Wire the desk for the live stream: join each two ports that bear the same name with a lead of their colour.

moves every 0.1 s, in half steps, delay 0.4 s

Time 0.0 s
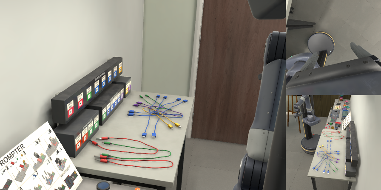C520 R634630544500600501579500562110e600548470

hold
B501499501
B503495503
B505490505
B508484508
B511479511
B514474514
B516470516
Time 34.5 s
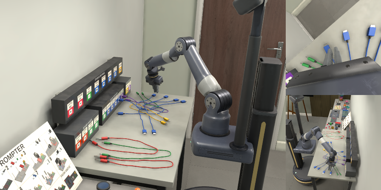C520 R530684767520594529582500443013e563589691

R439500526520432498500
R448512526517440502500
R459524525515448503500
R475530521510468501500
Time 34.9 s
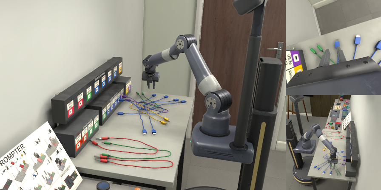C520 R519678769507588546599500484025e563585686

R485532515503488501500
R492524511
R498516505
R501506502
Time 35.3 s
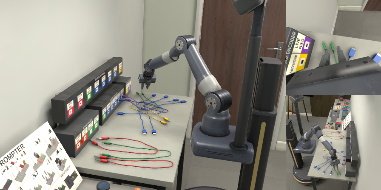C520 R509681775485582556597500526025e562586687

R502502499
hold
hold
hold
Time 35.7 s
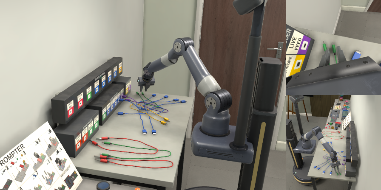C520 R507686777484582555596500528025e560590691

R501508502500504500500
R498518505503510501500
R497524506
R498522505500504500500
R501516506
R500508504
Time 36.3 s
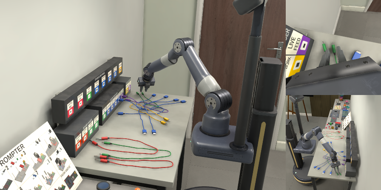C520 R507687777484582556596500527025e560591691

hold
hold
R502500499500500500475
hold
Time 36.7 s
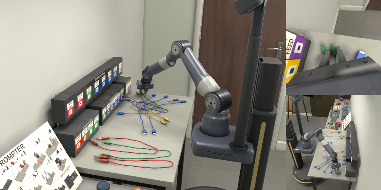C520 R506692779487581557597500523025e557594693

hold
hold
hold
hold
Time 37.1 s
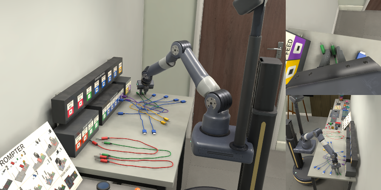C520 R506692779487581557597500523019e557595693

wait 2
R502498499497500499500
R502494499490500499500
R504486498482502496500
R505476497477502495500
R509466495468504495500
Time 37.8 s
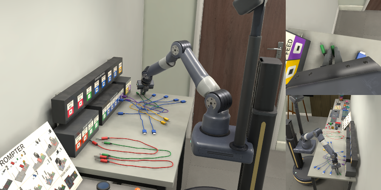C520 R506692779487581557597500523010e557595693

R518458495462510493500
R534458495460522494500
R551464497461532496500
R568476499472540499500
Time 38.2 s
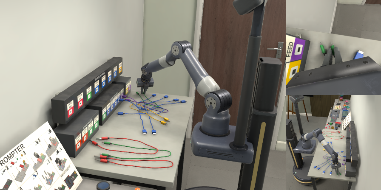C520 R507690779490588547598500522010e558595695

R580490497484546500500
R582500492500546500500
R577508487514544497500
R568518488529540491500
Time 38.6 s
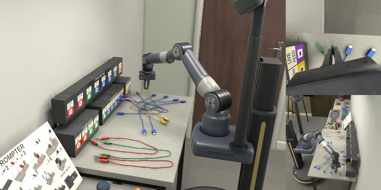C520 R512683778497597524599501510010e560599700

R556532490537534484500
R534538495538522482500
R516536500536510483500
R503528501529502486500
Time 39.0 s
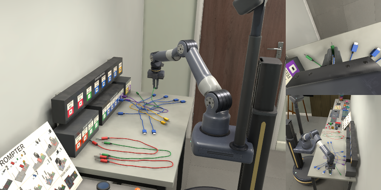C520 R531682778504598518596501473010e568593699

R500518500520500491500
R500510500514500492500
R500504500509500495500
R500500500505500497500
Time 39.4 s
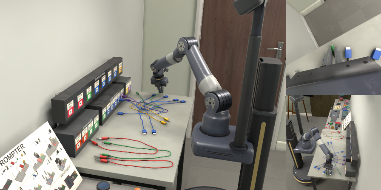C520 R539689777520589541590500456010e566589694

hold
hold
hold
hold
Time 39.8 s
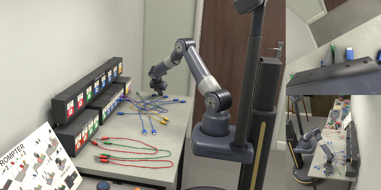C520 R539692777525582552590500456010e563591694

hold
R503500496
hold
R502498499
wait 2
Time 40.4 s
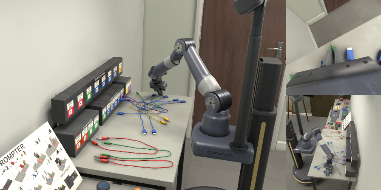C520 R539692777525581552590500456010e562591694

R502498499500500500513
hold
hold
hold
R499496498
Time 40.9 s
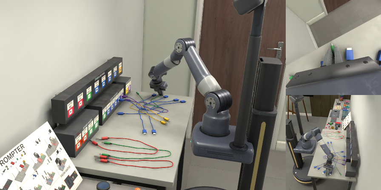C520 R539692777525581552590500456010e563591694

R499488498
R501474497
R500458496
R498458492
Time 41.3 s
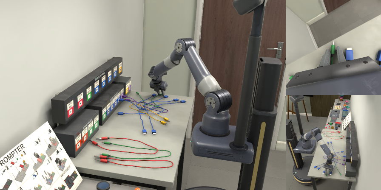C520 R539692777525581552590500456023e563591694

R496472489
R495490487
R498504492
R501512497
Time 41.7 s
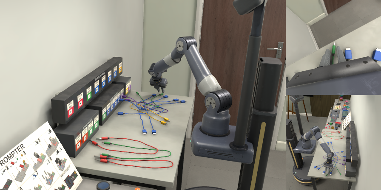C520 R539686777525581552590500456023e564588692

R503512501
R502508504
R501504502
hold
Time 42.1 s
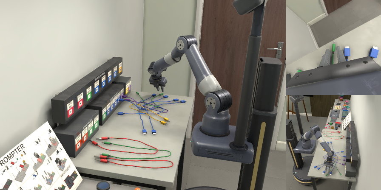C520 R538685775525581552590500456023e564586690

hold
hold
hold
R500498500498506501500
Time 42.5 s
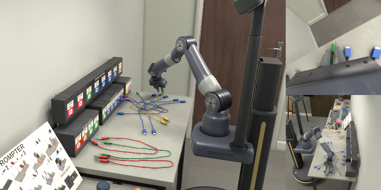C520 R538687775525581552590500456023e564588691

R501498502501514502500
R501500502500524500500
R501498502500530500500
R499498503500532500500
R501498502500528500500
R501500502500518500500
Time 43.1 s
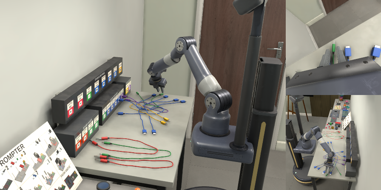C520 R538686775527582551588500453023e563588691

R500498500500510500500
hold
hold
hold
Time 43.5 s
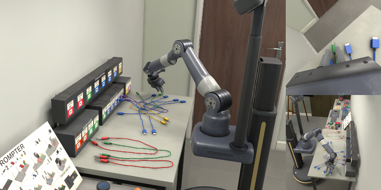C520 R538687776538582543575500433023e559594694

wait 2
R504508503
R506520506
R507524508
R506522506
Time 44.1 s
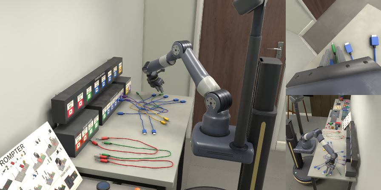C520 R538687776540582541572500430023e559595695

R505516504
R504508503
hold
R502500499
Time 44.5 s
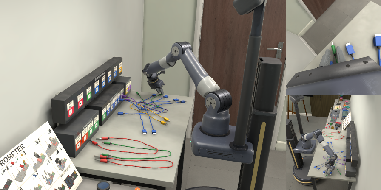C520 R539691778540582541572500430023e558597696

R502500499503500501477
hold
R502500499500498500500
R500500500
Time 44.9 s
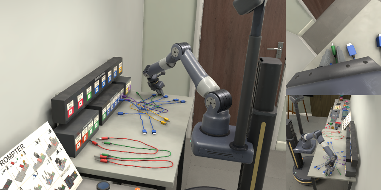C520 R539693778540582541572500430023e558598697

hold
hold
R498488496
R495470491
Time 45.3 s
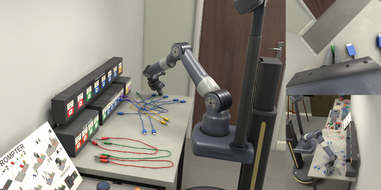C520 R539693778540582542572501431010e558598697

R491446480
R484432463500498500500
R473430442500492500500
R463442424500486500500
R455458410500476500500
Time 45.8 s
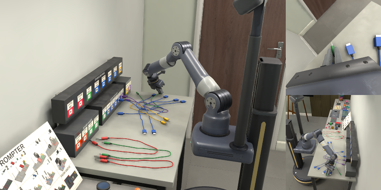C520 R538689777539582542572501431010e559596696

R454472404500470500500
R455484406500464500500
R453492402497456499500
R453500402497454499500
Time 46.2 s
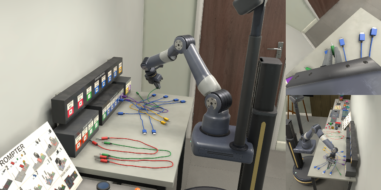C520 R532675763536582546578501437010e560586685

R452502403500454500500
R451504402500452500500
R452506401498452501500
R452506401498452501500
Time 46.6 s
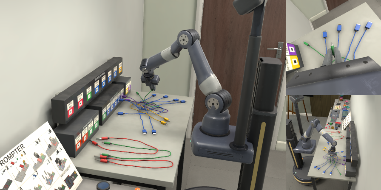C520 R522672742521582554593500463010e563575670

R451504402498454501500
R451506402498452501500
R450506397498450501500
R450506397499450498500
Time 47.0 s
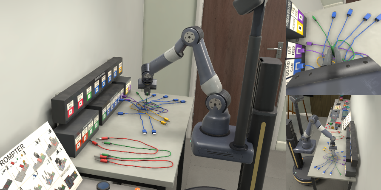C520 R511673719500581558600500499010e566570658

R449504398500452500500
R450506397498452501500
R450506395498450501500
R449506398498450501500
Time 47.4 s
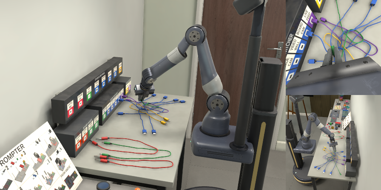C520 R501675697480581555594500535010e569567649

R449506398498450501500
R450506397497450499500
R450506395499450498500
R446506397500454500500
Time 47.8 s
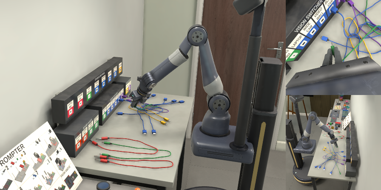C520 R490676674461581544575500567010e569566643

R445506400498460501500
R444508403498468501500
R443510408498476501500
R440512419498486501500
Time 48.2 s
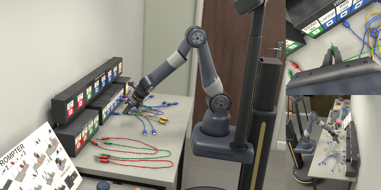C520 R479677651449582527545499589010e567567638

R441512434498492501500
R450512459
R459510479
R472508495
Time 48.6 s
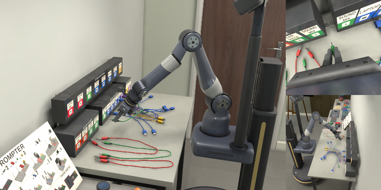C520 R466680630444581514525500597010e560571631

R483504502
R491500505
hold
hold
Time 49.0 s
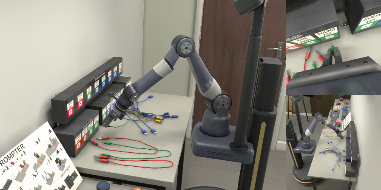C520 R456682621444582513522500597010e551577627

hold
hold
hold
hold
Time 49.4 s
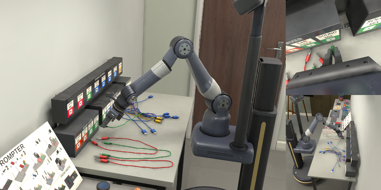C520 R454683622443581513522500597010e549578627

hold
hold
R501500502
hold
R501498502
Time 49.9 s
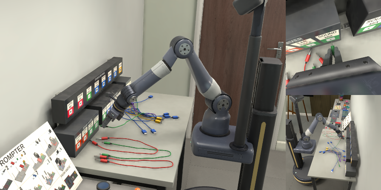C520 R454683622443581513522500597010e549578627

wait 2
R498496501
R495496503
R490498503
R489498504
R487498505
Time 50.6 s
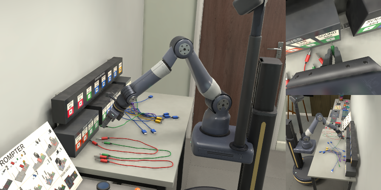C520 R454683622443581513522500597010e549579627

R485498506
R482498505
R482498505501500502500
R481498506502500504500
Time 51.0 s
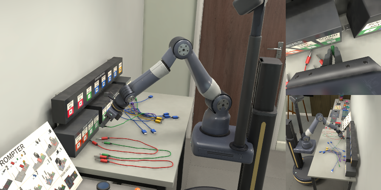C520 R452683622443581513522500597010e548579627

R479498507500500504500
R474498507501500506500
R468498508500500509500
R468498508
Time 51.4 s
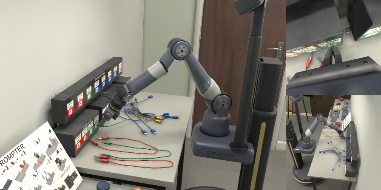C520 R449683623444582513522500597010e546581627

hold
hold
hold
R489498504502500504500
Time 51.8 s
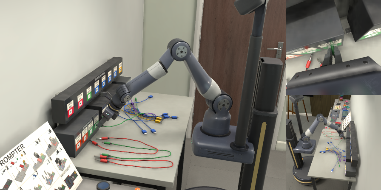C520 R448683623444582514523499597010e545582627

R503498501501500502500
R504498500
R505498502500500500500
hold
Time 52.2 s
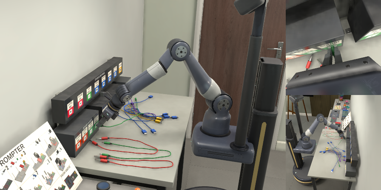C520 R448683623444582513523500597010e545582627

hold
hold
R507498501
R511498499
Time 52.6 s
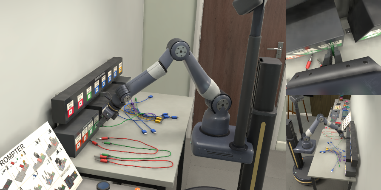C520 R448683623443581514523500597010e545581627

R515498499
R519498497499498498500
R520498496
R519498497
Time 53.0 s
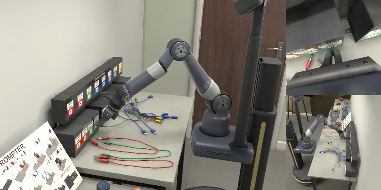C520 R448683623443581514523500597010e545581627

R517498498
R515498499
R515498499
R515498499
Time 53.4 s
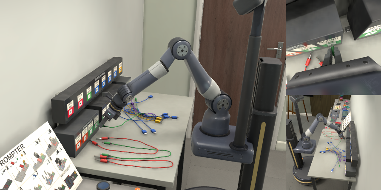C520 R451683623444582513522500598010e547580627

R514498497
R514498497
R511498499
hold
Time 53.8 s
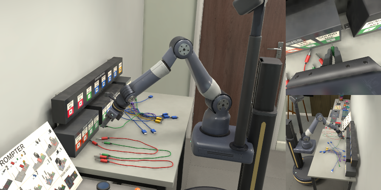C520 R454683622444582513522500598010e549579627

R503498501
hold
hold
R509488504
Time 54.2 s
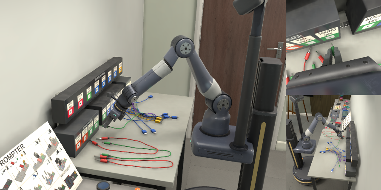C520 R456683621444582513522500598010e550578626

R520476507
R538456511500502500500
R553438517
R562424525500506500500
R563418532500510500500
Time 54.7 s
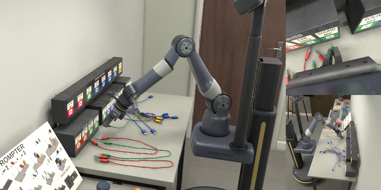C520 R457681622444582513522500598010e551577627

R561418537500516500500
R560416543500522500500
R558418548500528500500
R558420555500534500500
